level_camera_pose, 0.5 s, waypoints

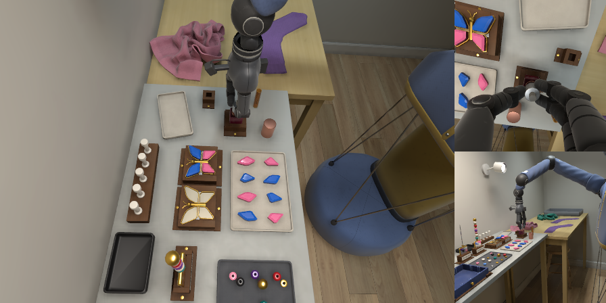R 60 547 447, -1 100 3, -12 -3 99, 13, tips 0 -18 176, 15 16 177, -15 19 178. Camera 637, 5 87 49, 100 -6 0
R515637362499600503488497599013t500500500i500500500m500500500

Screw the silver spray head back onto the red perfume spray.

R514637362502600502577498564000t500525488i500483493m500478491
